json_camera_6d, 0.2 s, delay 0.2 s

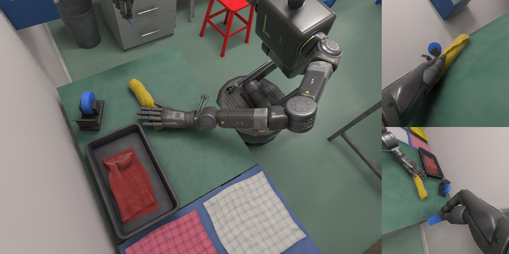R -236 -422 900, -18 55 81, -22 78 -58, 0, tips 14 42 125, 24 45 124, 7 51 127, -10 43 56, -22 42 51. L -123 -20 985, -54 32 78, 83 35 43, 29, tips 59 -104 72, 27 -143 98, 4 -153 102, -18 -144 97, -40 -124 84. Base. Camera 1644, 7 -45 -89
{"right": {"position": [-0.236, -0.422, 0.900], "rotation": [0.958, 0.285, 0.015, -0.224, 0.783, -0.580], "gripper": 0.000, "thumb": [0.014, 0.042, 0.125], "index": [0.024, 0.045, 0.124], "middle": [0.007, 0.051, 0.127], "ring": [-0.010, 0.043, 0.056], "little": [-0.022, 0.042, 0.051]}, "left": {"position": [-0.123, -0.020, 0.985], "rotation": [0.137, -0.880, 0.454, 0.830, 0.352, 0.433], "gripper": 0.029, "thumb": [0.059, -0.104, 0.072], "index": [0.027, -0.143, 0.098], "middle": [0.004, -0.153, 0.102], "ring": [-0.018, -0.144, 0.097], "little": [-0.040, -0.124, 0.084]}, "base": [0.000, 0.000, 0.000]}

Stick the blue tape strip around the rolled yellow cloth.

{"right": {"position": [-0.234, -0.418, 0.900], "rotation": [0.957, 0.289, 0.020, -0.222, 0.777, -0.589], "gripper": 0.000, "thumb": [0.016, 0.058, 0.120], "index": [0.022, 0.041, 0.122], "middle": [0.006, 0.041, 0.122], "ring": [-0.010, 0.043, 0.056], "little": [-0.021, 0.041, 0.051]}, "left": {"position": [-0.123, -0.015, 0.991], "rotation": [0.127, -0.879, 0.459, 0.842, 0.340, 0.418], "gripper": 0.029, "thumb": [0.050, -0.104, 0.078], "index": [0.026, -0.141, 0.099], "middle": [0.005, -0.153, 0.103], "ring": [-0.018, -0.144, 0.097], "little": [-0.040, -0.124, 0.084]}, "base": [0.000, 0.000, 0.000]}
